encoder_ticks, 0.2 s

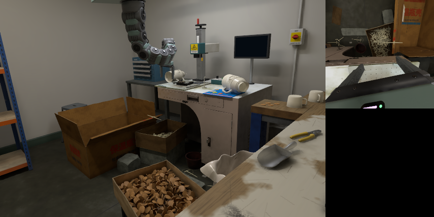R joints -35 8 29 30 73 -39 -139, 509 237 875, 5 13 -99, -41 91 10, 110. Torso joints 299. Base. Camera -595 -1472 1154, 50 82 -27, 85 -53 -5
1645,2136,2377,2385,2881,1602,467,110,299,0,0,2048

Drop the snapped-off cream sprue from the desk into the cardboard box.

1632,2121,2403,2374,2872,1632,556,70,298,0,0,2048
